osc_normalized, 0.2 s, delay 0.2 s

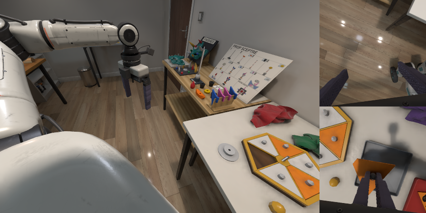R 434 -312 110, 0 -1 -100, -42 -91 1, 15. L 377 420 152, 0 0 -100, 0 -100 0, 128. Base. Camera 132 57 468, 56 52 -64, 68 -74 0

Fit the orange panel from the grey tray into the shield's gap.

[0.150, 0.256, 0.006, 0.009, 0.002, -0.455, 1.00, 0.000, 0.000, 0.000, 0.000, 0.000, 0.000, -1.00, 0.000, 0.000, 0.000]
